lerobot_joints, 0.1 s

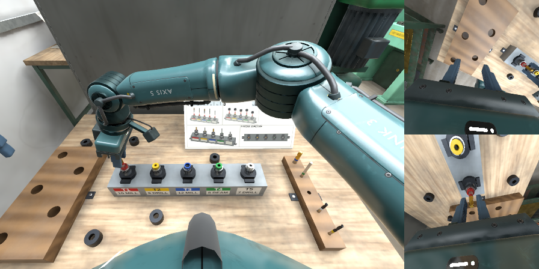R joints 99 -17 -103 68 -73 65 -9, 397 223 140, 0 26 -97, -100 -1 0, 22. L joints 104 90 -86 113 -83 106 -139, 338 442 232, 0 0 -100, 30 -95 0, 50. Torso joints 434. Base. Head 0 44. Camera 111 0 506, 72 0 -69, 0 -100 0
{"right_j1.pos": 99.4, "right_j2.pos": -16.8, "right_j3.pos": -103.0, "right_j4.pos": 67.7, "right_j5.pos": -72.9, "right_j6.pos": 64.5, "right_j7.pos": -9.3, "right_grip.pos": 20, "left_j1.pos": 103.8, "left_j2.pos": 90.4, "left_j3.pos": -86.3, "left_j4.pos": 113.1, "left_j5.pos": -82.9, "left_j6.pos": 106.2, "left_j7.pos": -138.7, "left_grip.pos": 46, "t1.pos": 434.1, "forward.pos": 0.0, "left.pos": 0.0, "turn_left.pos": 0.0, "pan.pos": 0.0, "tilt.pos": 44.0}

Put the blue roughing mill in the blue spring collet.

{"right_j1.pos": 100.0, "right_j2.pos": -15.2, "right_j3.pos": -102.7, "right_j4.pos": 69.5, "right_j5.pos": -72.9, "right_j6.pos": 64.6, "right_j7.pos": -9.1, "right_grip.pos": 28, "left_j1.pos": 103.8, "left_j2.pos": 90.4, "left_j3.pos": -86.3, "left_j4.pos": 113.1, "left_j5.pos": -82.9, "left_j6.pos": 106.2, "left_j7.pos": -138.7, "left_grip.pos": 46, "t1.pos": 434.2, "forward.pos": 0.1, "left.pos": 0.0, "turn_left.pos": 0.0, "pan.pos": 0.0, "tilt.pos": 43.9}
